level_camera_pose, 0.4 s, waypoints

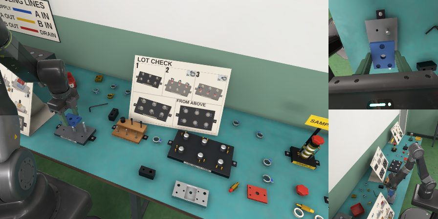R -350 622 598, 0 100 0, 35 0 94, 52. Base. Camera 716, 4 68 73, 100 -5 0
R412656400500600500535500594052 B500500500

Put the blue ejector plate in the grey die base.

R412658400500600500535500594042
